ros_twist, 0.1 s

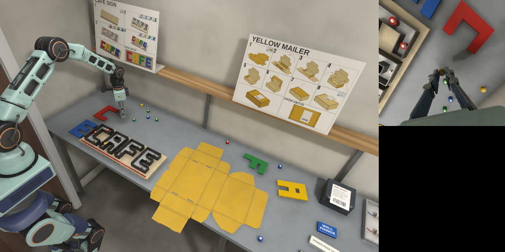R 622 51 849, 0 0 -100, 63 78 0, 18. Base. Camera -151 -836 1760, 66 36 -66, 52 -85 5

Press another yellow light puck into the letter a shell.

twist: {linear: {x: -0.237, y: -0.149, z: 0.028}, angular: {x: 0.00, y: -0.03, z: -1.04}}
gripper: {position: 0.009}
cmd_vel: {linear: {x: 0.000, y: 0.000}, angular: {z: 0.00}}
